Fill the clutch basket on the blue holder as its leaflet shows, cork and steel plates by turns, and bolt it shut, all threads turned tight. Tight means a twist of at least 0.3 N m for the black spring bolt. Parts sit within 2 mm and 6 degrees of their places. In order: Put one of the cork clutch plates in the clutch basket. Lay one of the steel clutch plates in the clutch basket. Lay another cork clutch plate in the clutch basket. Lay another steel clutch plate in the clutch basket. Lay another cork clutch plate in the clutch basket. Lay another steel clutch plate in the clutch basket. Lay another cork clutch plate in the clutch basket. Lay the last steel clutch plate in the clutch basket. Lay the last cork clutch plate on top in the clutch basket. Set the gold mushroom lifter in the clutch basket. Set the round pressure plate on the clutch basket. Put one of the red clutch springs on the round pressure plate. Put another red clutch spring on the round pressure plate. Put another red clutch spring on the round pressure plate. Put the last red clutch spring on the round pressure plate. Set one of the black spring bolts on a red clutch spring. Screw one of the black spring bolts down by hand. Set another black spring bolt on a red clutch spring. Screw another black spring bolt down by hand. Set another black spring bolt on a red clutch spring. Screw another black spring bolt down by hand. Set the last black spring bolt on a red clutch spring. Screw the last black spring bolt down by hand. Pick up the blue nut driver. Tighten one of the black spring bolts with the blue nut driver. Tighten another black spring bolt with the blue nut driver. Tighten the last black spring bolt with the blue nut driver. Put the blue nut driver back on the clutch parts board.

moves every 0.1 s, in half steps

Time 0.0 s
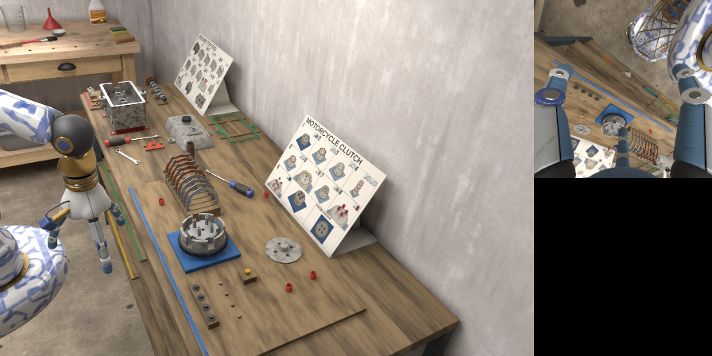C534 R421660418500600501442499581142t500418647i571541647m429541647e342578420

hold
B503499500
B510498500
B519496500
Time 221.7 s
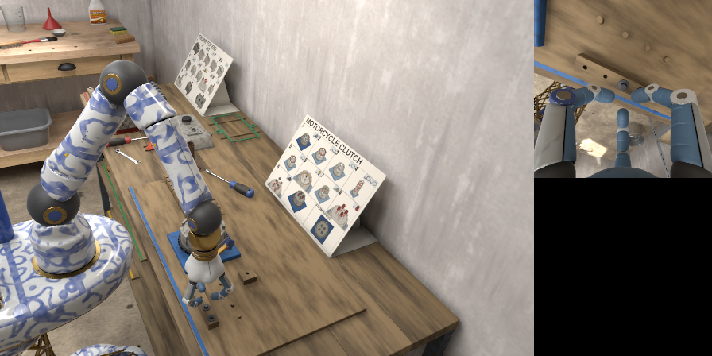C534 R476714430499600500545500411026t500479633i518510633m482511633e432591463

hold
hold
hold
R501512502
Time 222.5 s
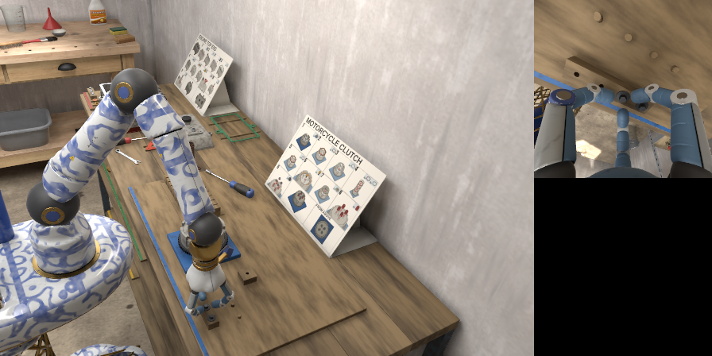C534 R477721430500600500547500412026t500479633i518510633m482511633e437595462

hold
hold
Rt500503500i497498500m503498500
Rt500505500i495497500m505497500
Rt500505500
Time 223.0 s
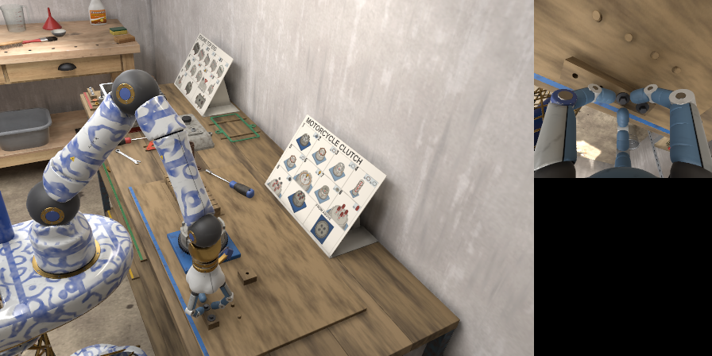C534 R477722430500600500547500412022t500481633i516509633m484509633e438595461

Rt500505500i495497500m505497500
Rt500504500i495497500m505497500
Rt500504500i495497500m505497500
Rt500504500i495497500m505497500
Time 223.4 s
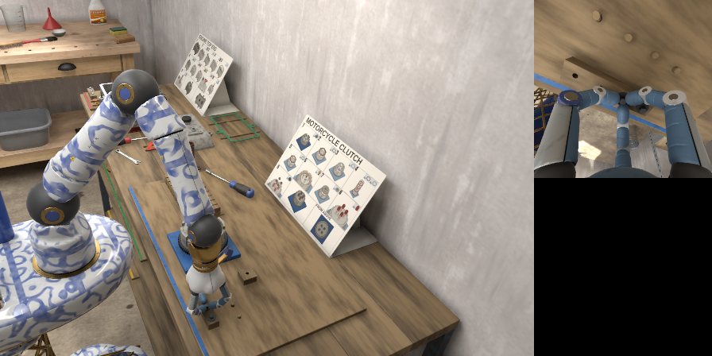C534 R477722430500600500547500412009t500486633i511506633m489506633e438595461

Rt500505499i495497499m505497499
Rt500500499i499499499m501499499
Rt500502498i496498496m504498496
Rt500503497i494497495m505497495
Ri495497496
Rm504498497
Ri495497497m505497497
Rt500504498i494497496m506497496
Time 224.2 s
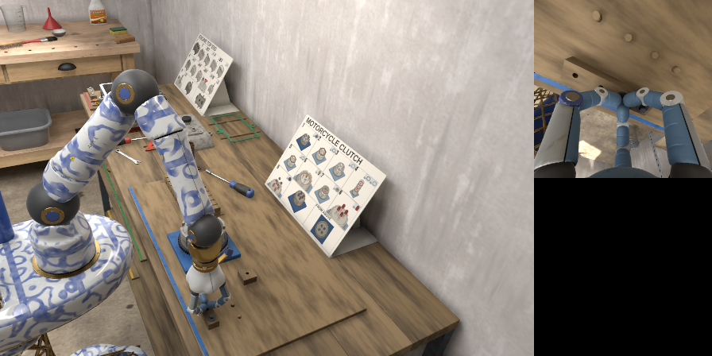C534 R477721430500600500547500412005t500488632i508505632m492505632e437595461

R500496502i493496496m506496496
R500474502t500505497i493496495m507496495
R500446500i492495494m508495494
R500418502498498500500
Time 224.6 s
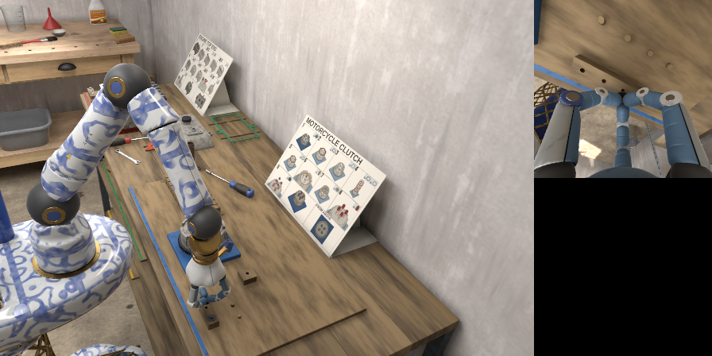C534 R477714430500600500547500412004t500488632i508505633m492505632e433592462

R499406506498490500500
R496414522500462502500
R495434536500434502500
R497460545500416502500
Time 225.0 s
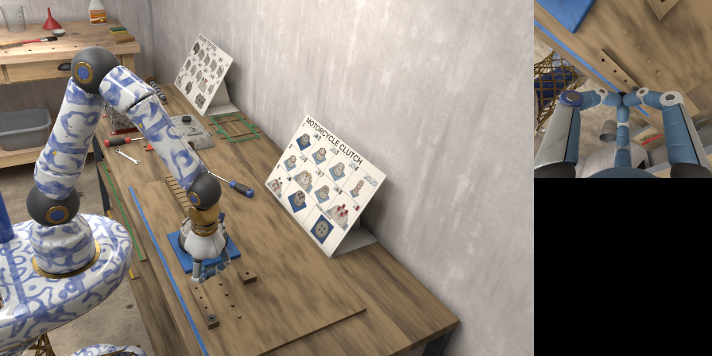C534 R476698436501600500574499433004t500488632i508505633m492505632e419584461

R496480548500410502500
R495494550500410502500
R495498552500410502500
R493500550500410500500
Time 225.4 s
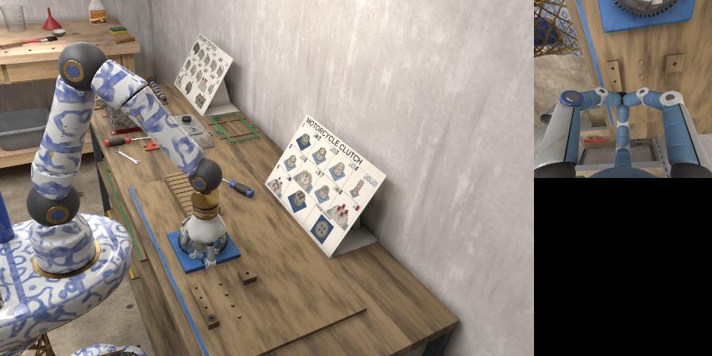C534 R475696445500600499599500484004t500488632i508505633m492505632e414582459

R493500550500410500500
R493500550501412502500
R493500550501412502500
R495500550500410500500
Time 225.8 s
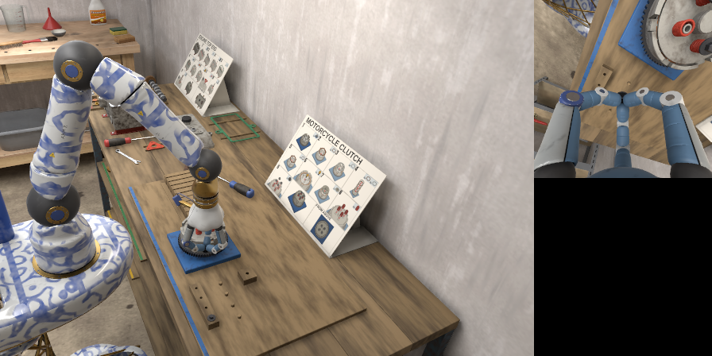C534 R474696457500600500584500555004t500488632i508505633m492505632e412581459

R493498550500410500500
R493498550500410500500
R494500548502410500500
R491500549501410502500
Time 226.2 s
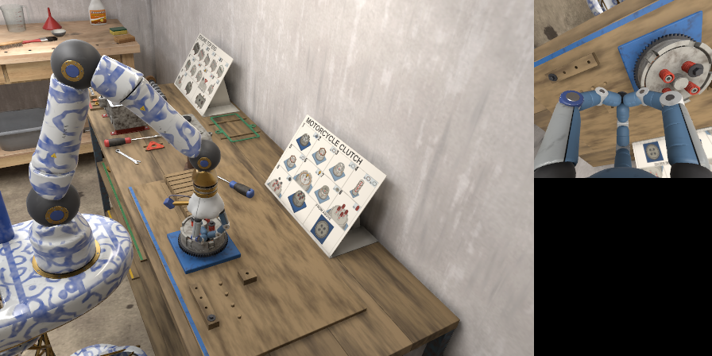C534 R472696467500600500532500595004t500488632i508505633m492505632e410581459

R491500549500410502500
R494500548500410500500
R494500548500410500500
R494500548500412500500e500502515
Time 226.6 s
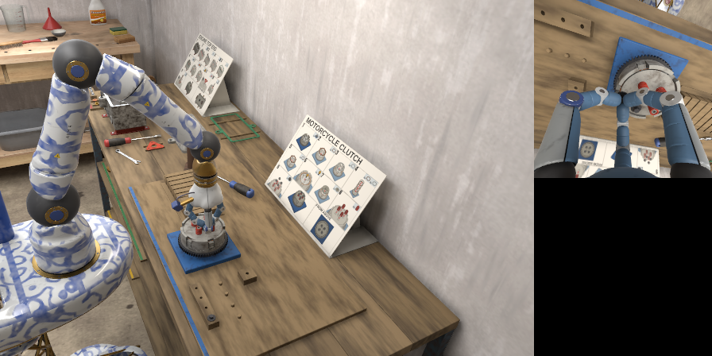C534 R471696478500600499467500594004t500488632i508505633m492505632e411581461

R494500548500412500500
R493500550500410500500
R494500548500410500500
R492500547500410500500
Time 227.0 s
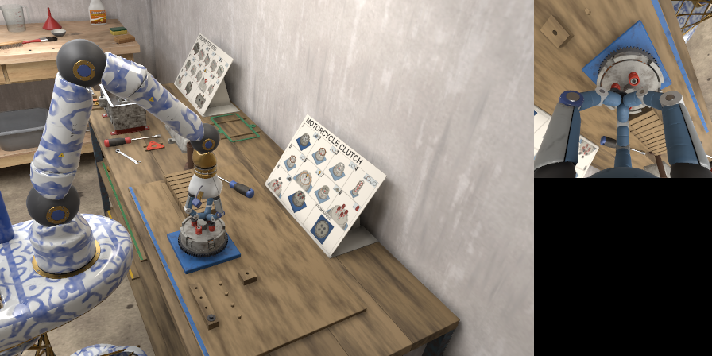C534 R470696488500600499416500554004t500488632i508505633m492505632e411582463

R492500546502410500500t500506496m507495495
R494508540502414500500
R496514530500426500500
R497512518500454500500
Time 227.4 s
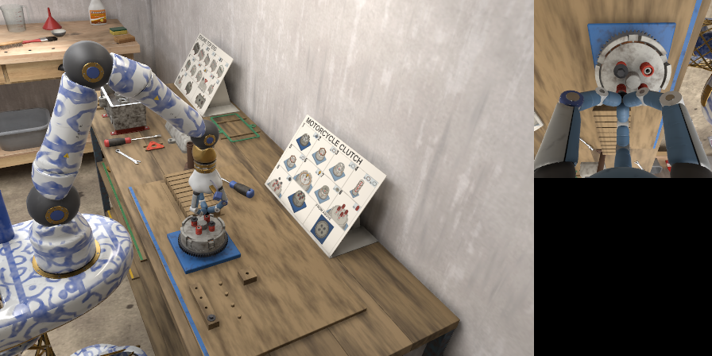C534 R468698496500600500400500500004t500488632i508505633m492505633e414583465

hold
hold
hold
R500502500500476500500t500508494i491494492m509494492
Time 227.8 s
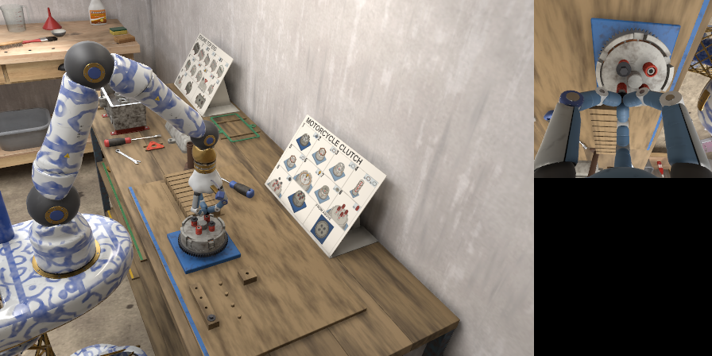C534 R468699496500600500400500495004t500488632i508505633m492505633e414583465

R500504500500452500500t500512490i485490486m516491486
R500506498500452500500t500516487i481488481m519488481
R500508498500466500500i480488481m520488481
R500510500500482500500
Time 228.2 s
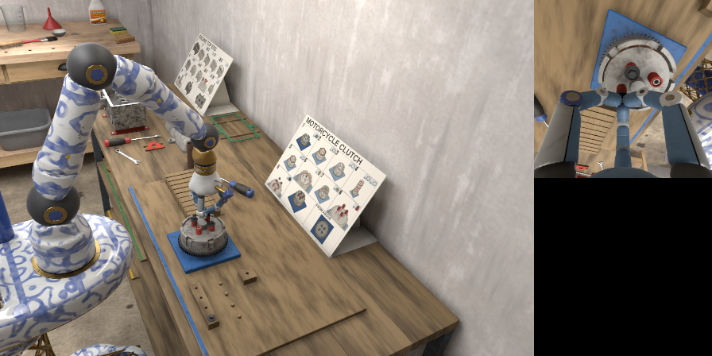C534 R468700496500600500406500465004t500489632i508505633m492505633e416583464

R500510502500502500500
R500506502500546500500
R500504502500590500500
R500504502500612500500
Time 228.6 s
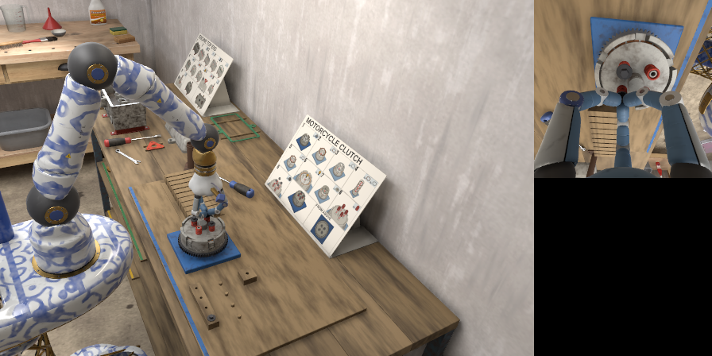C534 R468701496500600500400500495004t500489633i508504633m492505633e416584466

R500504502500616500500
R500504502502616500500
R500504502502616500500
R500504500500618500500e492504523
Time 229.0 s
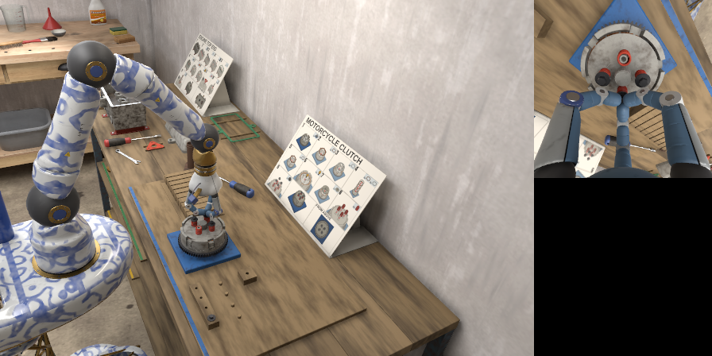C534 R469701496500600500437500578004t500489633i508504633m492505633e415584468

R500504500500618500500
R500504500500618500500
R500504500502616500500
R500504498502616500500
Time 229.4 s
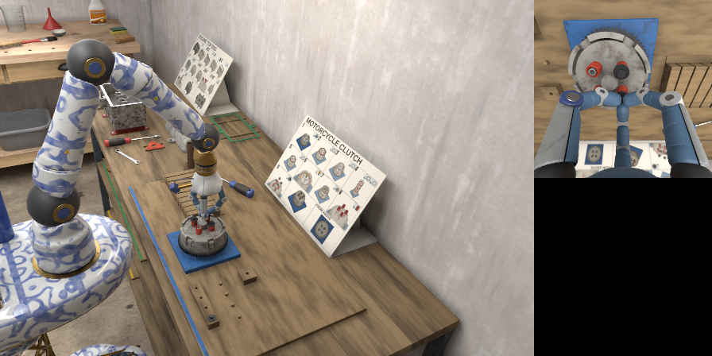C534 R469701496500600500515500599004t500489632i508505633m492505633e413584472

R500504498500618500500
R500504498500618500500
R500504498500616500500
R499504498502616500500e489506526
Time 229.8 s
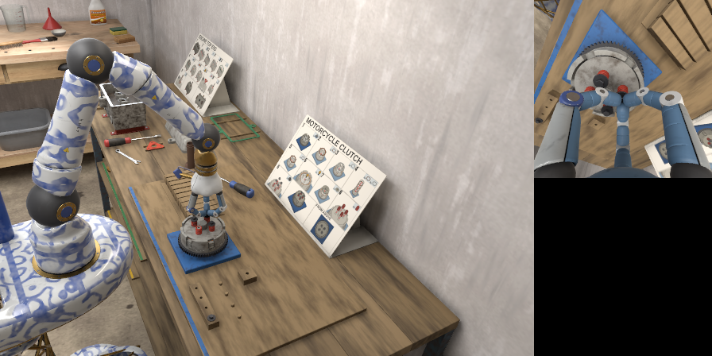C534 R469701496500600500584500555004t500489632i508505633m492505633e411585475

R499504498502618500500
R499504498500618500500
R499504498500618500500
R497504497500616500500
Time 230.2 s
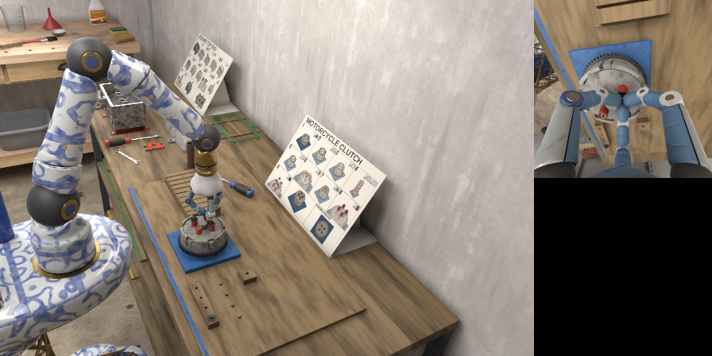C534 R469701496500600500597500474004t500489632i508505633m492505633e409586480

R497504497500616500500
R497504497500618500500
R494504499500618500500
R494504499500616500500e482514539
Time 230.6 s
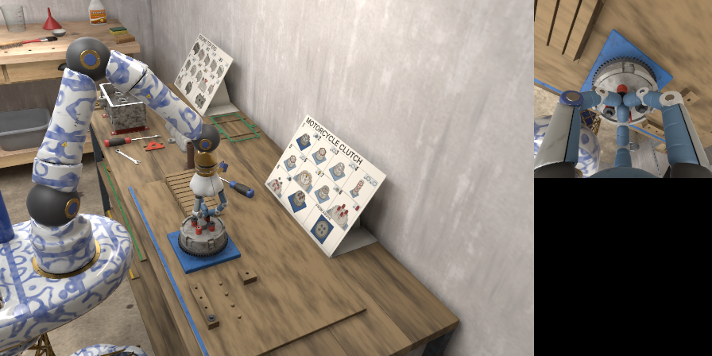C534 R469701495500600500545500411004t500489632i508505633m492505633e406587485

R494504499500616500500
R494504499500618500500
R494504500500618500500
R494502500500616500500
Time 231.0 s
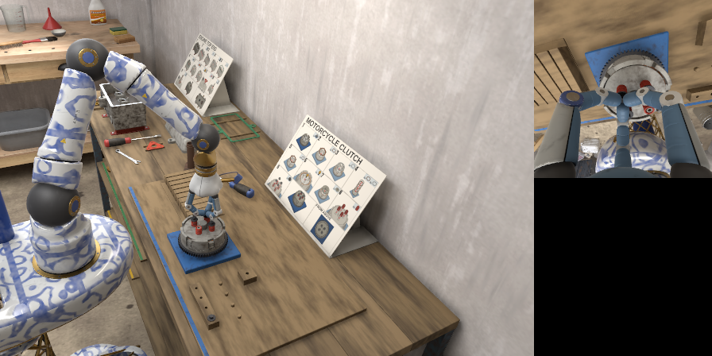C534 R469701495500600500464500407004t500489633i508504633m492505633e403591494

R494500500500616500500
R496500501500618500500
R495498503500618500500e478538554
R495496503500616500500
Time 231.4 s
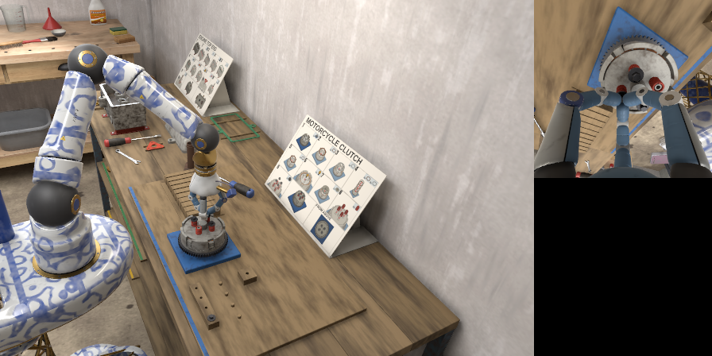C534 R469701496500600500407500464004t500488633i508504633m492504633e399597503

R495496503500608500500
R496494501500570500500
R496496501500528500500
hold
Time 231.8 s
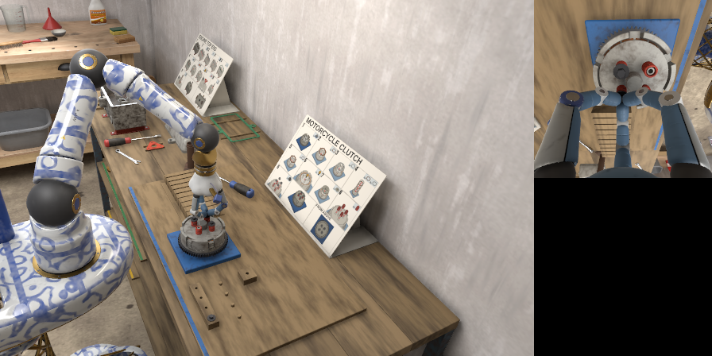C534 R469701496500600500400500505004t500488633i508504633m492504633e397602509

R496496501500502500500
hold
Rt500513489i484491485m515491486
R498498501t500505497i494497496m506497496
R498500501t500499500i501500500m499500500
R498502500t500498500i501501500m499501500
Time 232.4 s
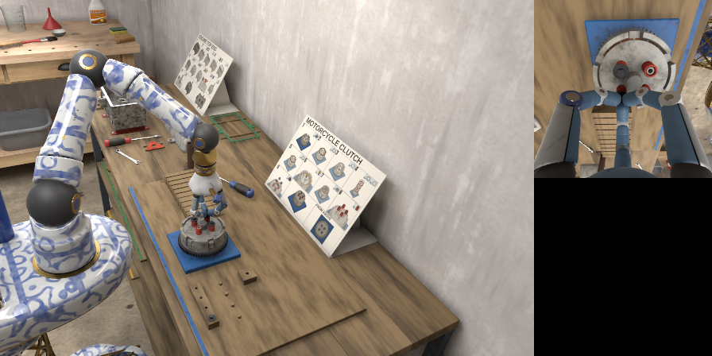C534 R469701496500600500400500505004t500488633i508504633m492504633e397602509

R498502500500492500500t500498500i502501500m498501500
R500502500500454500500t500497500i503502500m497502500
R502502500500412502500t500495500i506504500m495503500
R502500500500390500500i504503500m496503500
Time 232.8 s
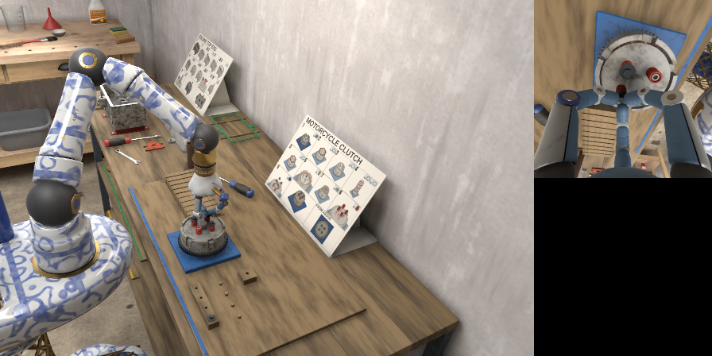C534 R468701496500600500404500473011t500484633i511505633m489505633e398599506

R500498500500386500500t500498500i503502500
R500498498500386500500t500502500
R502500500500386500500
R500500500500386500500
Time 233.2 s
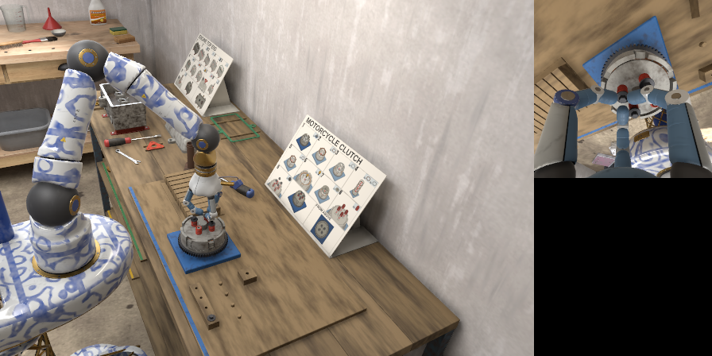C534 R469701496500600500456500410016t500484633i514507633m487507633e402592496

R500498500500386500500i500500499
R500498500500386500500
R500500500500386500500
R500500500500386500500e512490470
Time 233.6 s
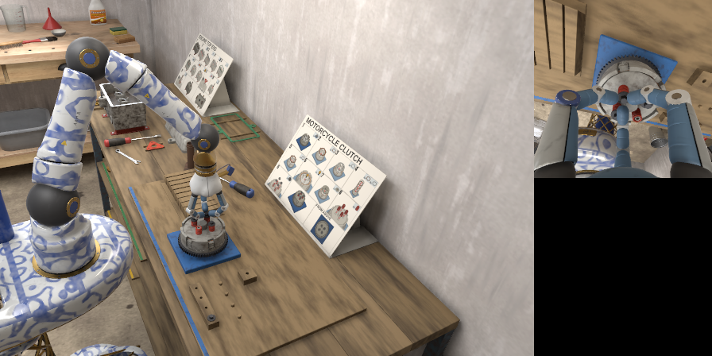C534 R469701496500600500537500407015t500484633i514507632m486508633e405588487

R500498500500386500500
R500498500500386500500
R500500498500386502500
R500500498498386501500
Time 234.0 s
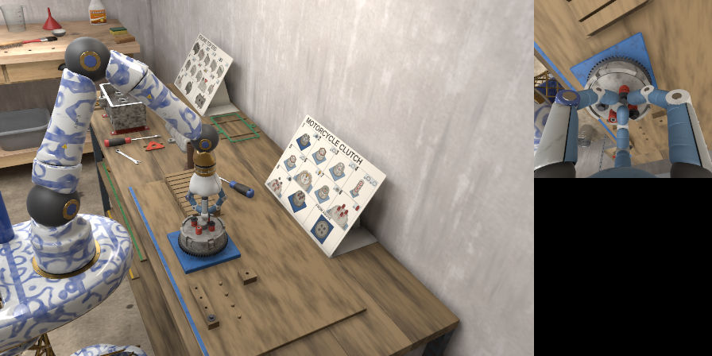C534 R468701496500600500594500465015t500484633i514507632m486508633e408586481

R502500500500386500500
R500500500500386500500
R500500500500386500500
R500498500500386500500
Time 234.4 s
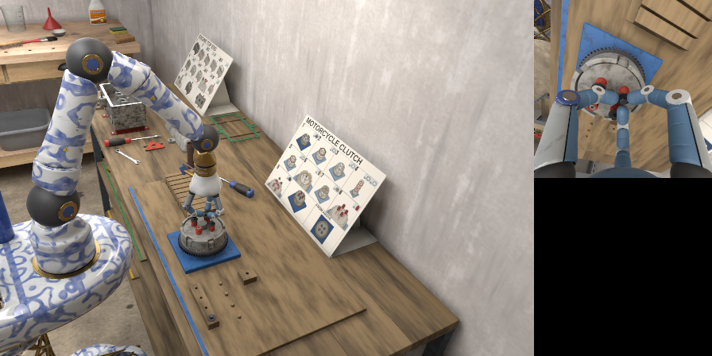C534 R469701496500600500589500546015t500484633i514507632m486508633e410585476

R500498500498386500500
R500500500498386501500
R500500500500386502500
R500500500500386500500e507498489
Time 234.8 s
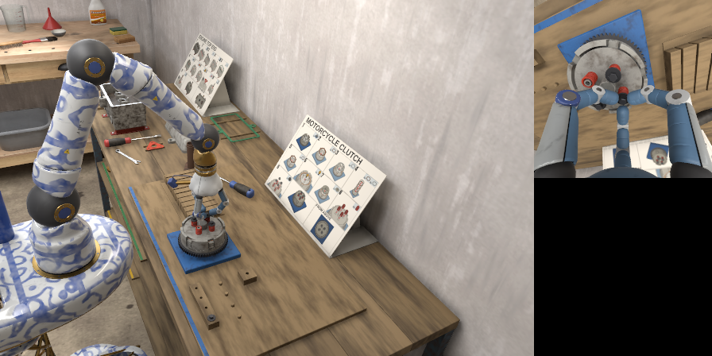C534 R469701496500600500525500597015t500484633i514507632m486508633e413584472

R500500498500384500500
R500500500498384500500
R502500500498386500500
R500498500500386500500
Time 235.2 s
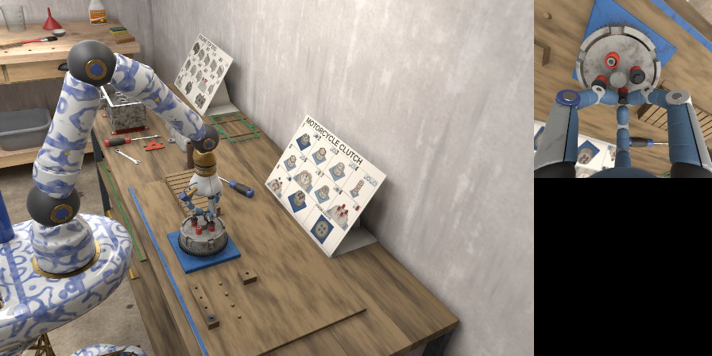C534 R469701496500600500445500583015t500484633i514507632m486508633e414584470

R500498500500386502500
R500500500498386501500
R500502500498394500500
R500500500500432500500
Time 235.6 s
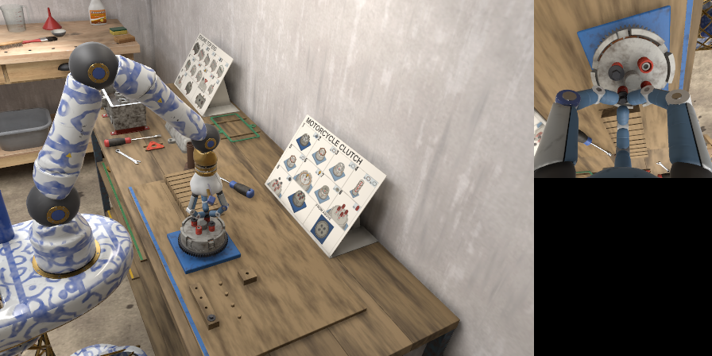C534 R469701496500600499401500517015t500484633i514507632m486508633e416584467

R499498498500474500500
hold
R500500500
Rt500503499i498499500m503498499
Rt500505499i496498500m505497499
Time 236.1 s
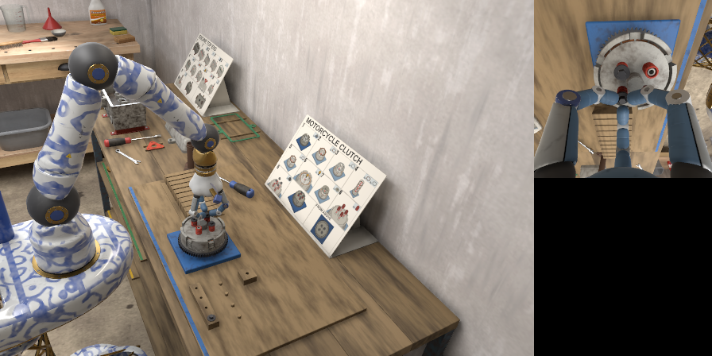C534 R469701496500600500400500505014t500485633i514507632m487507633e416584466

Rt500505500
Rt500504500i496498500m505498500
Rt500504500i496498500m504498500
Rt500499500i496498500m500501500
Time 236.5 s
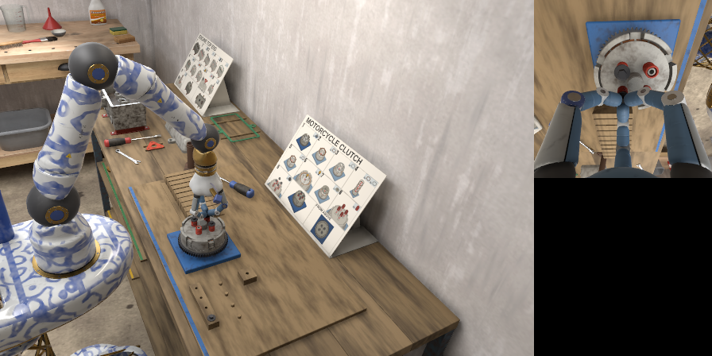C534 R469701496500600500400500505005t500490633i509505633m491505633e416584466

Ri498499500m499500500
Rt500504497i495498496m506497496
R500502500500508500500
R500502500502546500500
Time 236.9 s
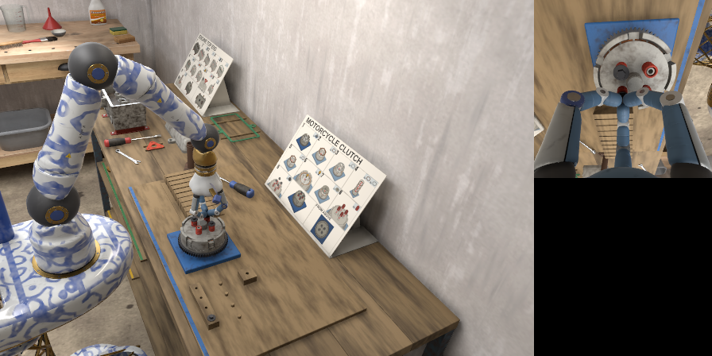C534 R469701496500600500401500511004t500489632i509505633m491506633e416584466

R500502500502588500500i495497496m506496496
R500502500500610500500t500505497i494497495m507495495
R500502500500616500500i493496495m508495495e490502522
R500502500500616500500t500506496i493496494m509494494
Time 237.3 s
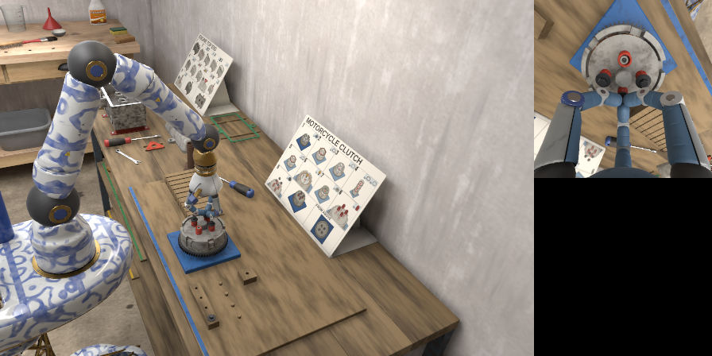C534 R469701496500600500437500578004t500490632i508505633m491506633e414584469

R500502500500616500500
R500502500500616500500t500507495i491495493m510494492
R500502500502618499500
R500502500502618499500t500508495i490494492m511493491
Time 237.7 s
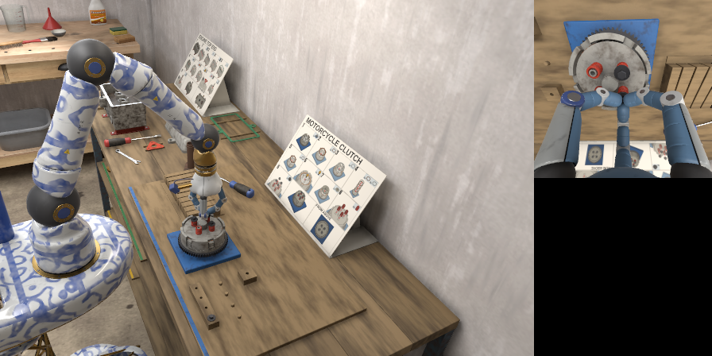C534 R469701496500600500516500599004t500490632i508505632m491506633e413584472

R498502500500616500500
R498502500500616500500t500509494i489493491m513492490
R498502500502616500500i488493490m513491489
R498502500502616500500e490506524
